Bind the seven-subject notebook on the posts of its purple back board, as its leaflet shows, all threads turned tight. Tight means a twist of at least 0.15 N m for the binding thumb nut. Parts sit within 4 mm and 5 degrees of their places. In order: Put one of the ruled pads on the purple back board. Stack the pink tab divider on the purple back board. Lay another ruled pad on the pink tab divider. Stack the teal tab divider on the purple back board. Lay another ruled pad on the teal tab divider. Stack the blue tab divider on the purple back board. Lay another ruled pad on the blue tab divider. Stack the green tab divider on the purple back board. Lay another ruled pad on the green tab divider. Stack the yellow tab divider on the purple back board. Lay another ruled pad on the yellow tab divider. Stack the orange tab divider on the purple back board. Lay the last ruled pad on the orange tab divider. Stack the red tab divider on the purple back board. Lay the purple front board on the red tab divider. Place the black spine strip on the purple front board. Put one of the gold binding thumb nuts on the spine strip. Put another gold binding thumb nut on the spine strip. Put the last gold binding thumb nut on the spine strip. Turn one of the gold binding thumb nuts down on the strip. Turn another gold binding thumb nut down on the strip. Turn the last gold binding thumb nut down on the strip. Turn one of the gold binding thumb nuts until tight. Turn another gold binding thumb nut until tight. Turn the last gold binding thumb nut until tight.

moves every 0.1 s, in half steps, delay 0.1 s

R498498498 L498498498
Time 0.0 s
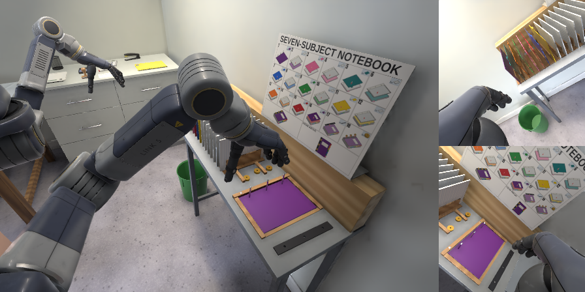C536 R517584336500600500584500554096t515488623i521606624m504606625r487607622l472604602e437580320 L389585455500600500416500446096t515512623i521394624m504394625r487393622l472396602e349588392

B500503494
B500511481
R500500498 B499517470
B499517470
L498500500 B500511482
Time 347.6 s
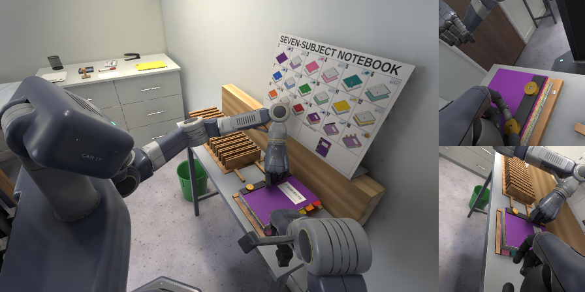C536 R532625314500600500499500600019t517524606i517570608m506544574r490541566l479539560e541625231 L540642380500600500514500599010t517471607i518436608m507455563r490458556l478458551e476612415

L498500500500480500500t500503500i501497500r500501500
L498500500502450498500t499505501i500496500
L498500502502416498500t499505500i499494500m500500502r500500501l500501501e431512552
L497498503500402500500t500503500i499496500m500501505r500502503l500502504
L497498503498400500500m500502507r500501506l500501503e424492544
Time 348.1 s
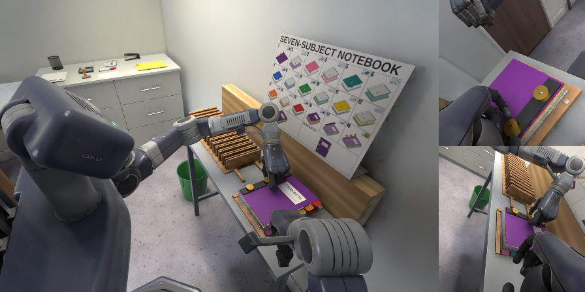C536 R532625314500600500499500600019t517524606i517570608m506544574r490541566l479539560e541625231 L541643380500600501475499597017t516476607i518432608m507455564r490458556l478459551e467615422

L498498502498402498500t500499500m500501507l501501505
L498498502500404498500m500500506r500500503
L496498501500408498500r500500502l501501504
L496498499498410500500r500500502l500500502e482434500
L496500499498410500500l500500502e504444491
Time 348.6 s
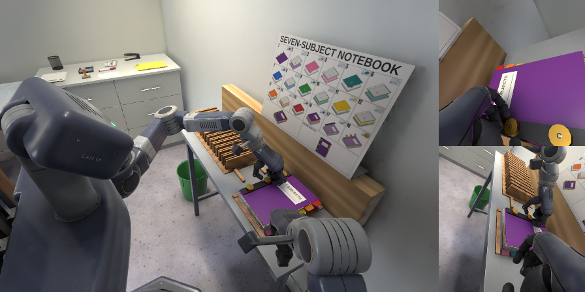C536 R532625314500600500499500600019t517524606i517570608m506544574r490541566l479539560e541625231 L540642381500600501408499539018t516476607i517430608m507457573r490460563l479461558e451607429

L498500500500410500500r500500502e531468482
L498498500500408500500
L498498500500402500500e561452458
L496500499500400500500
L496498499500398500500e578468438
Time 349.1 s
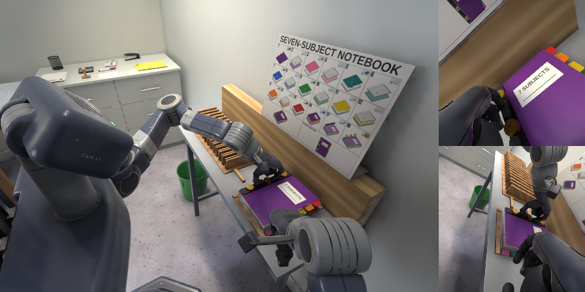C536 R532625314500600500499500600019t517524606i517570608m506544574r490541566l479539560e541625231 L540642381500600500417500445018t516476607i517430608m507457574r490460565l479461560e463592421

L496498499502418500500
L496498499502458500500
L496500499
hold
hold
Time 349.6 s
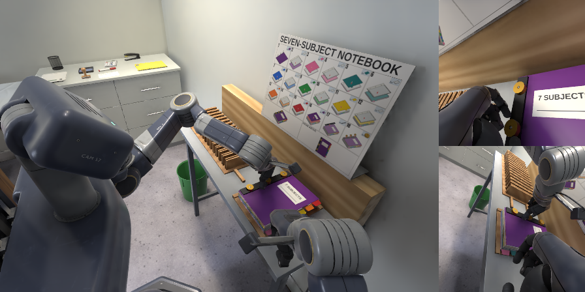C536 R532625314500600500499500600019t517524606i517570608m506544574r490541566l479539560e541625231 L540642381501600500451501413018t516476607i517430608m507457574r490460565l479461560e472590414

L498500500t501495500i500505500
L498500500500502502500
Li500505500
L498498502500504500500t500501500i500505500
L498498502500506500500t500503500i501505500
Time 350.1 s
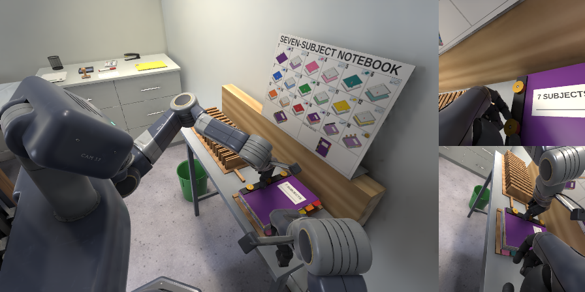C536 R532625314500600500499500600019t517524606i517570608m506544574r490541566l479539560e541625231 L540642381500600500450500413011t517472607i517435608m507457574r490460565l479461560e471590414

L498500500500510500500t500503499i501506499
L498500500500526500500t500495498i501505497m500500499l500500499
L498498500498546500500t501489496i502509495m500500497r500500497l500500497e462506530
L498500498498574500500t501485494i502513492l501500497
L500498498500598500500m500500497e428532555
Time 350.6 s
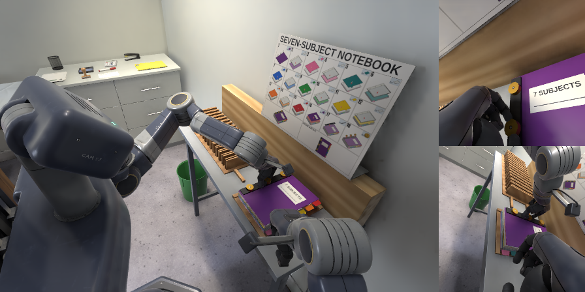C536 R532625314500600500499500600019t517524606i517570608m506544574r490541566l479539560e541625231 L540642381499600500433500426010t517472606i518438608m507457573r491460565l478461558e467591418

L500498500500600498500t501485494i503515492m500500497r500500497l501499498e432538548
L498498498500594498500m500500497l500500498e444542537
L500500498500592500500i503516491m500500497r499500497l500500498
L500500498500590500500m500500497r499500497l500500498e484562517
L498500498500588500500
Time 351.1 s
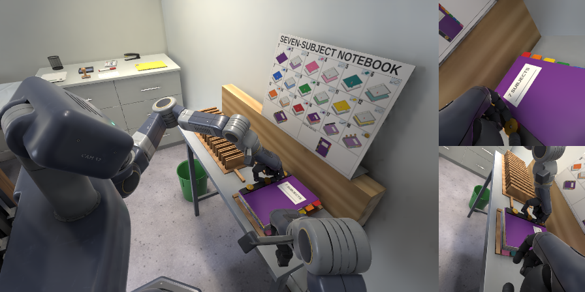C536 R532625314500600500499500600019t517524606i517570608m506544574r490541566l479539560e541625231 L540642381499600500400499507009t518471607i518437608m507456568r490460560l479460555e451602429

L498500498500590500500m500500497r500499498l500499498e522550495
Re500498500 L498500498500594500500e538534486
L498500498500602498500
L497500497500608498500m500499498r500499499l500499499e577518460
L497500497500610500500
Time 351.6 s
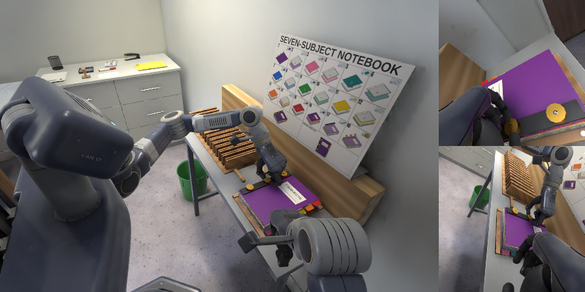C536 R532625314500600500499500600019t517524606i517570608m506544574r490541566l479539560e541625231 L541642380500600500443499582009t518471607i518437609m507456564r490459558l478459552e459614426

Re500502500 L497500497500606500500e588482436
L497500497500572500500r500499499l500499499
L496498499500528498500
hold
hold
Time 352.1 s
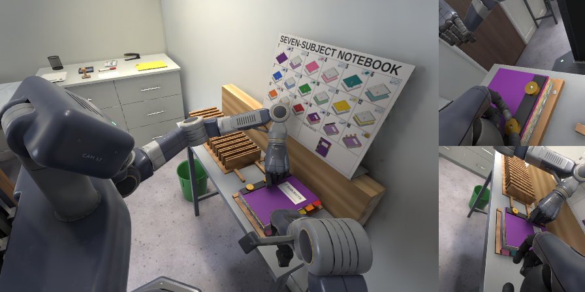C536 R532625314500600500499500600019t517524606i517570608m506544574r490541566l479539560e541625231 L541642380500600499515501599009t517471607i518437609m507455562r490458556l478458551e476612415

L496500501502498500500t501492496i502510495
L496500501502496500500t500499499i500502499
L496500501502490500500t500501500i500499500
L496500501502480498500t500503500i500497500
L498500502502448498500t500505501i500496500
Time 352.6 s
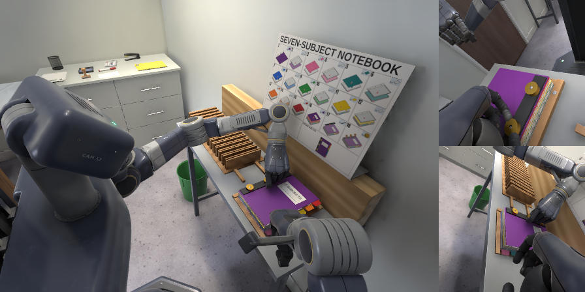C536 R532625314500600500499500600019t517524606i517570608m506544574r490541566l479539560e541625231 L541642380499600500512501599010t517471607i518437609m507455562r490458556l478458551e475612415

L500500502502414500500t500506500i499493499m500500502r500501502l500501501e431510552
L497498503500400498500t500505499i499495499m500501506r500503503l500502503
L497498503500398498500t500501499r500501506l501502505e422492546
L497498503500398498500m500500506r500501504l501501503
L498498502500402498500m499500506r500500503l501502503e441456524
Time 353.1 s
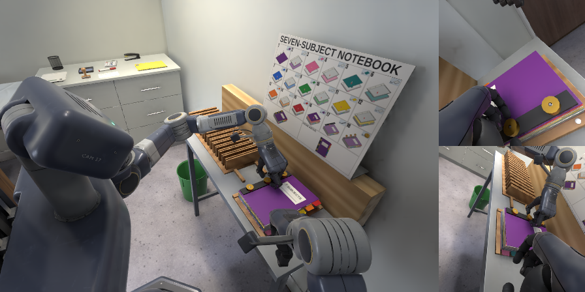C536 R532625314500600500499500600019t517524606i517570608m506544574r490541566l479539560e541625231 L540643380499600501441499581020t517478606i517429608m507456567r490460559l478460554e458613427

L498498500498408498500t500499500i500501500r500500502l501502503
L498498502498410498500m500500503r500500502
L496500501500412498500r500500502
L496500499500412500500m500500501r500500502l500499501e527458481
L498498498500410500500r500500502e551480475
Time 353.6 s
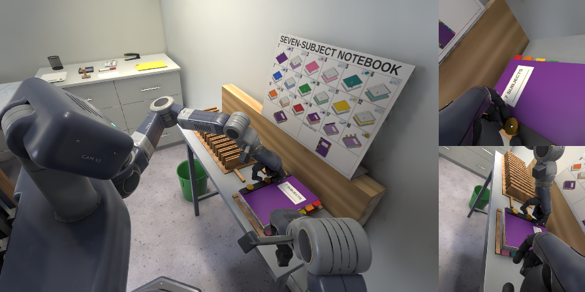C536 R532625314500600500499500600019t517524606i517570608m506544574r490541566l479539560e541625231 L540643381500600501400500497018t517476606i517430608m506456574r490460564l479462558e452596427

L498500500500406500500l500499501e568486464
L496500499500400500500l500500501
L496498499500398500500
L497498497502414500500e565470441
L497498497502454500500
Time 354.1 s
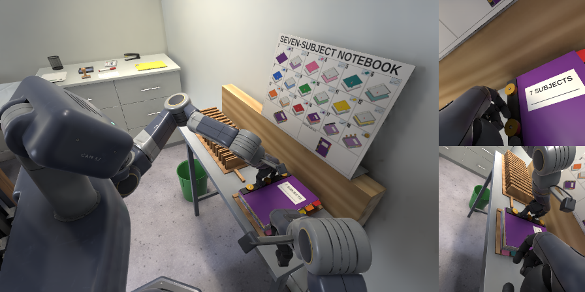C536 R532625314500600500499500600019t517524606i517570608m506544574r490541566l479539560e541625231 L540642381501600500435500424018t517476606i517430608m506456574r490460566l479461559e467592418

hold
hold
hold
L498500500t500495500i500505500
hold
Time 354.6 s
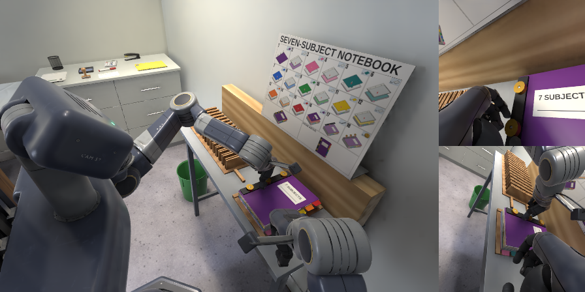C536 R532625314500600500499500600019t517524606i517570608m506544574r490541566l479539560e541625231 L540642381500600501451501413017t517476606i517430608m506456574r490460566l479461559e472589413

L498500500500502500500i501505500
L498500502500504500500t500502500i501505500
L498500502498506500500i500501500
L498500500498510500500t500496498i500505497m500500499r500500499l500500499
L498498500500526500500t501489496i502510495m500500497r500500497l501500497
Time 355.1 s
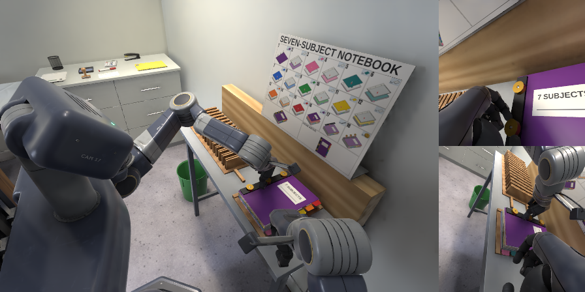C536 R532625314500600500499500600019t517524606i517570608m506544574r490541566l479539560e541625231 L540642381500600500448500415013t517475607i518436608m506456574r490460566l479461559e471590414

L498498500500546500500t502486495i503513493e465502527
L500500500500574500500t501488495m500500497r500500497l501499497
L500500500500598500500t501486494i502515493m500500497r500500497l501500497e428532555
L500500500500600500500m500500497l500500498
L500500498500594500500m500500497r500500497l500500498
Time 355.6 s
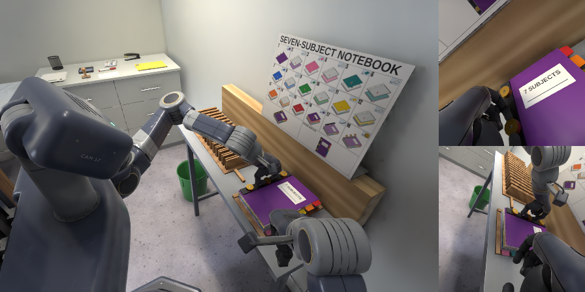C536 R532625314500600500499500600019t517524606i517570608m506544574r490541566l479539560e541625231 L540642381500600500411500455010t518471606i518437608m506456570r491460562l479461555e459593423

L500500498498592500500i503515492m500500497r500500497l500500498
L498500498500592500500e484560515
L498500498500592500500m500500497r499499498l500499498
L498500498500594500500
L498500498500596500500e543542483
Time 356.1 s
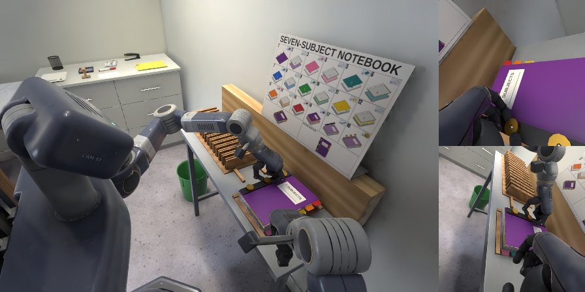C536 R532625314500600500499500600019t517524606i517570608m506544574r490541566l479539560e541625231 L541642381500600500413500549009t519471607i518437608m506456565r490460558l479460552e453613429

L498500498500602500500m500499498r500499499l500499499
L497500497502608498500
L497500497500610498500e586492446
L497500497500606500500t499487494r500498499l500499500
L494500499500568500500
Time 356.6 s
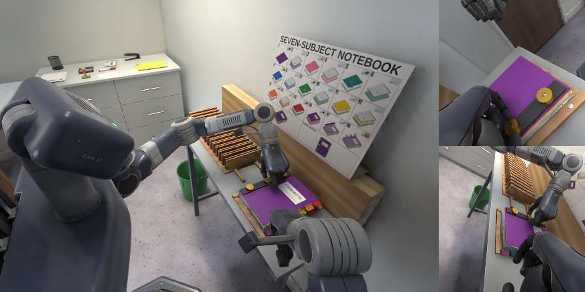C536 R532625314500600500499500600019t517524606i517570608m506544574r490541566l479539560e541625231 L541642380500600500484500599010t519471607i518437608m506455563r490459557l478459551e469615420

L496500499500524500500
L496500501502504498500
hold
Lt500489495i503513493
L496500501502498500500t500496498i501505498
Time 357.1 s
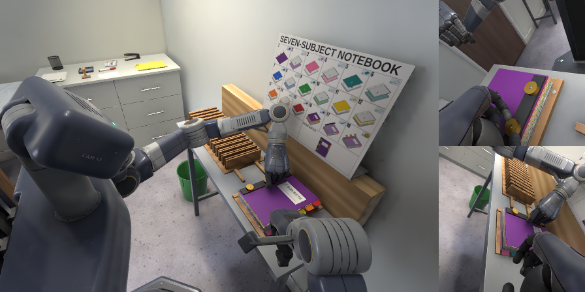C536 R532625314500600500499500600019t517524606i517570608m506544574r490541566l479539560e541625231 L541642380500600499515501599010t518471607i518436608m506455563r490457556l478458551e477614414

L496500501502496500500t500501500i500499500
L496500501502492500500t500502500i499498500
L498500502500482498500t500504500i499497500
L498500502502450498500t500504500i499496500e457508535
L497500503502416500500t499505501i499495500m500501505r500501502l500500502
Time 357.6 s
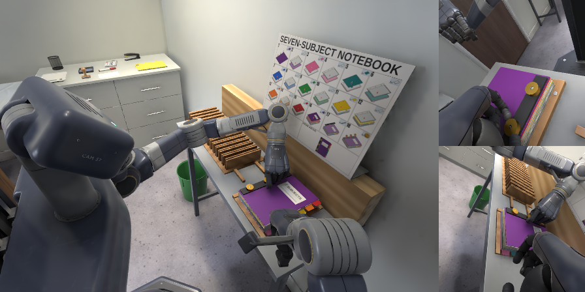C536 R532625314500600500499500600019t517524606i517570608m506544574r490541566l479539560e541625231 L541642380500600500508500600013t518473607i517434608m506455563r490457556l478458551e475614416

L497498503500402500500t499502500m500501506r500502506l501502505e422508552
L500498502498398498500i500499499m500499507r500501504l500501503
L498498502500400498500t500499499i500500499m500500506r500501503l501502505e432482536
L498498502500402498500m500500505r500502504
L498498502500406498500l501501504e462448514
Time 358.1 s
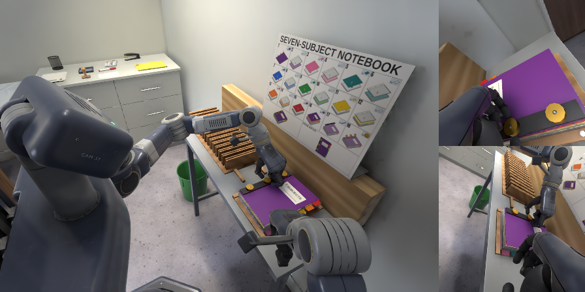C536 R532625314500600500499500600019t517524606i517570608m506544574r490541566l479539560e541625231 L540643381499600501428499569019t517477607i517430608m506456570r490459561l478460555e456614428

L496498499498410498500m500500502l500500502
L496500499498412498500r500500502
L498500500500410500500r500499501l500500501e526466485
L498498500500406500500r500499501
L498498500500402500500
